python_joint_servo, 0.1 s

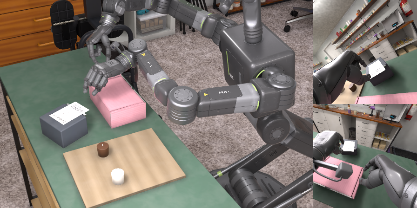R joints 118 55 -91 93 105 -58 36, 583 -191 143, -9 46 -88, 98 20 0, 14, tips 15 27 125, 15 67 126, 6 44 75, -10 40 66, -21 39 59. L joints 100 1 -80 81 10 -107 88, 654 -15 133, 57 23 -79, -70 -37 -61, 14, tips 15 -26 125, 15 -67 125, 6 -43 75, -10 -40 66, -21 -39 60. Torso joints 167. Base. Camera 776 1285 988, -22 -79 -58, -96 27 0
right.servo_j([2.064, 0.963, -1.580, 1.618, 1.827, -1.017, 0.628])
right.gripper.move(0.014)
right.move_thumb(0.015, 0.027, 0.125)
right.move_index(0.015, 0.067, 0.126)
right.move_middle(0.006, 0.044, 0.075)
right.move_ring(-0.010, 0.040, 0.066)
right.move_little(-0.021, 0.039, 0.059)
left.servo_j([1.743, 0.011, -1.398, 1.417, 0.182, -1.869, 1.529])
left.gripper.move(0.014)
left.move_thumb(0.015, -0.026, 0.125)
left.move_index(0.015, -0.067, 0.125)
left.move_middle(0.006, -0.043, 0.075)
left.move_ring(-0.010, -0.040, 0.066)
left.move_little(-0.021, -0.039, 0.060)
torso.move(0.167)
base.move(0.000, 0.000, 0.000)

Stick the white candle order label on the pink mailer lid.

right.servo_j([2.062, 0.962, -1.581, 1.619, 1.826, -1.015, 0.629])
right.gripper.move(0.013)
right.move_little(-0.021, 0.040, 0.059)
left.servo_j([1.779, -0.101, -1.486, 1.196, 0.219, -1.859, 1.562])
left.move_index(0.015, -0.068, 0.126)
left.move_middle(0.006, -0.044, 0.074)
left.move_ring(-0.009, -0.040, 0.066)
left.move_little(-0.021, -0.038, 0.059)
